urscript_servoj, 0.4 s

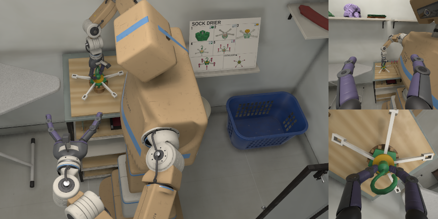R joints 16 82 -60 109 -50 -20 63, 187 -484 130, 0 0 -100, 73 68 0, 21, tips 0 -19 146, 0 19 146. L joints 61 67 -33 127 -28 45 -168, 275 126 672, -12 -99 -7, -99 12 6, 126, tips 0 75 146, 0 -74 147. Torso joints 727. Base. Camera 203 727 1567, -18 -54 -82, -98 19 9
servoj([0.2759, 1.4355, -1.0403, 1.8944, -0.8670, -0.3487, 1.1032]) # right
rq_move(213) # right
set_thumb([0.000, -0.019, 0.146]) # right
set_index([0.000, 0.019, 0.146]) # right
servoj([1.0713, 1.1714, -0.5736, 2.2198, -0.4874, 0.7816, -2.9385]) # left
rq_move(0) # left
set_thumb([0.000, 0.075, 0.146]) # left
set_index([0.000, -0.074, 0.147]) # left
set_torso([0.727])
set_base([0.000, 0.000, 0.0000])

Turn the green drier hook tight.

servoj([0.2306, 1.4356, -0.9903, 1.8896, -0.8715, -0.3428, 1.9826]) # right
rq_move(244) # right
set_thumb([0.000, 0.005, 0.135]) # right
set_index([0.000, -0.014, 0.129]) # right
set_base([0.000, 0.000, 0.0001])
